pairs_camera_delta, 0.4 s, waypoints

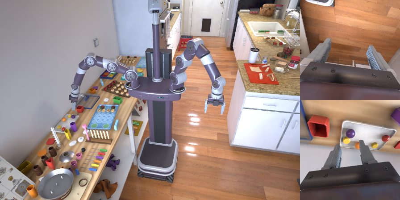R -665 62 1750, -27 82 51, 17 56 -81, 47. L 428 76 1347, 5 81 58, 97 10 -21, 94. Base. Camera 1154, -5 -81 -58

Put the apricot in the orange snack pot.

R: position x=-87 y=+62 z=-10 rotation rx=+1.0 ry=+16.0 rz=+14.6 | L: position x=+0 y=+0 z=+0 | base forward=+0 left=+0 turn_left=+0.0
